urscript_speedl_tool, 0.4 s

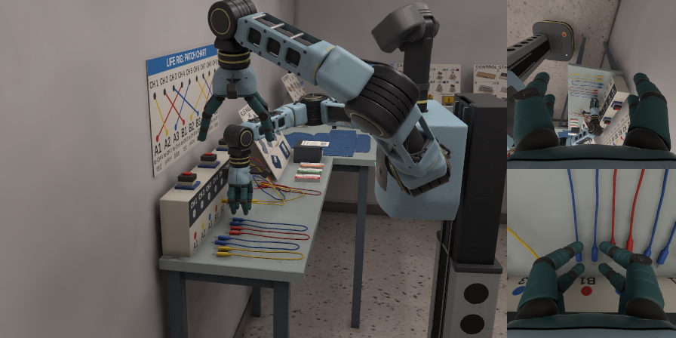R -41 580 1503, 2 100 1, -21 1 -98, 21, tips 19 -19 131, 19 19 131, -19 19 131, -19 -19 131. L -35 235 1026, 1 98 21, -100 0 4, 112, tips 19 66 131, 19 -66 131, -19 -66 131, -19 66 131. Base. Camera 638, 0 29 96, 100 1 0

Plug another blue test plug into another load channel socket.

speedl(in_tool([0.000, 0.000, 0.030, 0.00, 0.00, 0.00]), a=5) # right
rq_move(206) # right
set_thumb([0.000, 0.000, 0.000]) # right
set_index([0.000, 0.000, 0.000]) # right
set_middle([0.000, 0.000, 0.000]) # right
set_ring([0.000, 0.000, 0.000]) # right
speedl(in_tool([-0.001, 0.000, 0.000, 0.00, 0.00, 0.00]), a=5) # left
rq_move(0) # left
set_thumb([0.000, 0.000, 0.000]) # left
set_index([0.000, 0.000, 0.000]) # left
set_middle([0.000, 0.000, 0.000]) # left
set_ring([0.000, 0.000, 0.000]) # left
set_base([0.000, 0.000, 0.000])
